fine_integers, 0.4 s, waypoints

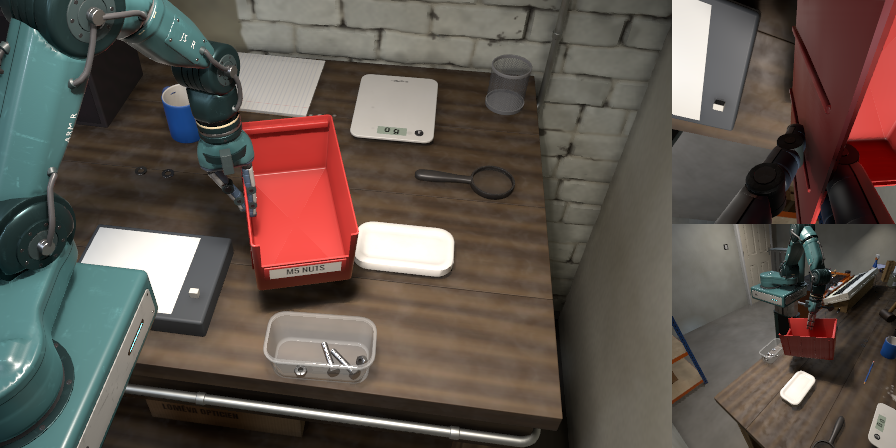R 200 393 182, 8 -8 -99, 93 37 5, 0, tips 0 9 125, 10 20 132, -10 19 132. Camera 460 -301 897, -11 68 -72, 99 15 -1
19958,39325,18156,17050,25036,-276,0,0,937,12463,967,1970,13232,-967,1856,13228

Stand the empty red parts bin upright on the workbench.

19767,40026,16463,16452,23850,-1286,0,0,5083,8398,967,-2965,11046,-967,-2964,11020
